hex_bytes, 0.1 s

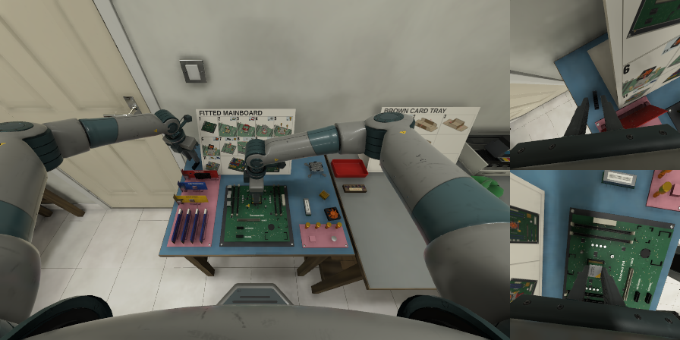R 5 672 384, 0 100 0, 0 0 -100, 29. L -294 666 585, 7 98 20, 94 0 -35, 29. Base. Head 0 52. Camera 722, 0 79 61, 100 0 0

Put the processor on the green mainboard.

80B80181A800800800FF4800800800800800800C50800800800800800
